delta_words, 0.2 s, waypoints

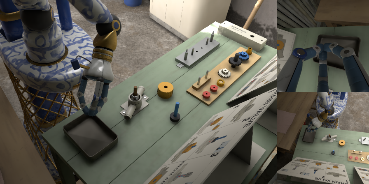R -117 596 507, -18 64 -74, -36 66 66, 0, tips 0 -5 147, 7 5 147, -7 5 147. Camera 717, 2 71 70, 100 -3 0

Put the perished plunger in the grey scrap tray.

R left 1 down 11 near 2 tipaway 0t500504499i495497497m505497497
